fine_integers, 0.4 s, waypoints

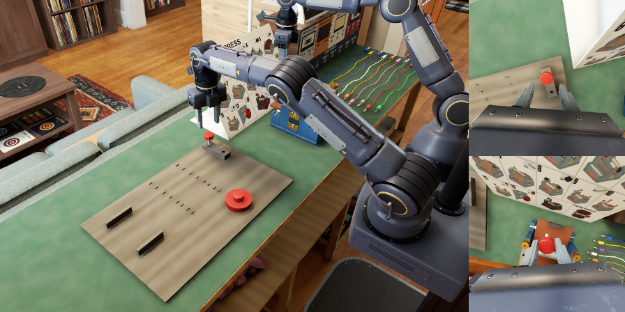R 603 -119 228, 0 0 -100, 36 -93 0, 32. L 663 195 119, 0 0 -100, -35 -94 0, 48. Base. Camera -12 892 773, 49 -60 -64, -77 -64 1
60288,-11857,22772,30875,5744,-26,3161,66265,19498,11870,30912,-5535,-28,4834,0,0,0

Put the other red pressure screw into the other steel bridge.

60217,-11840,22828,30877,5744,-19,33,66369,19465,10788,30929,-5477,32,4834,-6,-17,-1
